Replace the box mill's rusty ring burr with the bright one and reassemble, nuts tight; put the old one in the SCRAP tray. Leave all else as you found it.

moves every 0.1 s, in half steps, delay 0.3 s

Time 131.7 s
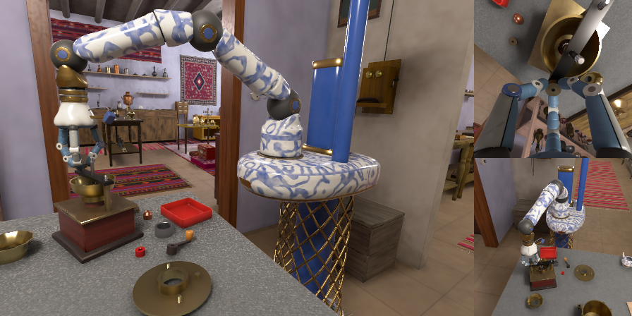C513 R400538402500600500455500411020t500483646i515509646m484510646e475455422

R499500501499386501500
R497500500499388501500
R497500500499388501500
R499500501497388500500e494500516
R500500500497386500500
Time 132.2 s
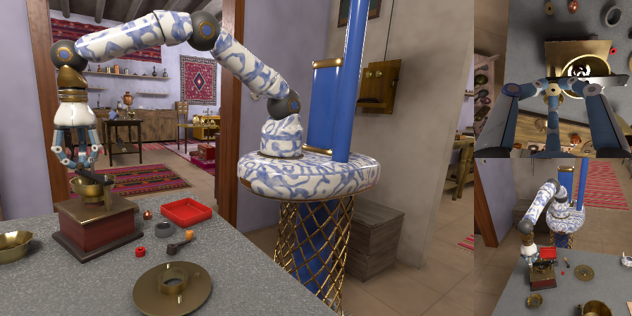C513 R400538402500600500556500417020t500483646i515509646m484509646e473454428

R500500500499388501500
R500500500499398501500t500511495i486493492m514491492
R501500499499438501500t500503499i496498498m505497498
R501500499500476500500t500499500i501500500m500501500
R500502500500494500500t500499500i501501501m499501500
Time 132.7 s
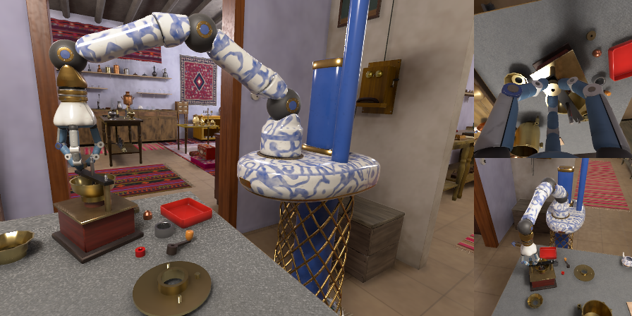C513 R399538402500600500600500507020t500483646i515509645m483509646e471454433

R500502500t500499499i502501500
Rt500498500i502501500m498501500
Rt500494500i505503500m496502500
hold
Rt500498500i501500500m500500499
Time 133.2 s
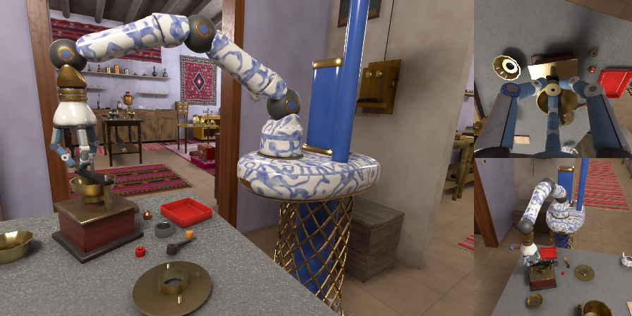C513 R399537402500600500596500526025t500480646i517511646m481511647e471454434

R500502500500530500500t500505500i497497500m505497499
R500502500501576499500t500505500i497497500m505497500
R500502500501574499500t500505500i496498500
R499502501500536500500t500505500i496498500m504498500
R499502501500510500500t500505500i500501500m501500500
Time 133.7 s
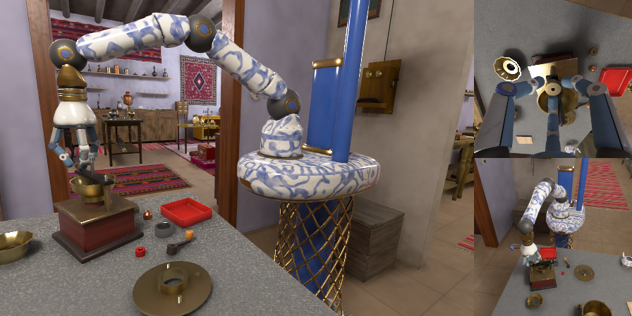C513 R399537402500600500600500510028t500479646i519511646m481511646e471454433

Rt500503498i495497497m506496497
Rt500508495i487492493m514491492
R503502500500494500500t500514492i480488488m521487487
R501502501500490500500i481488489
R500500500500468500500
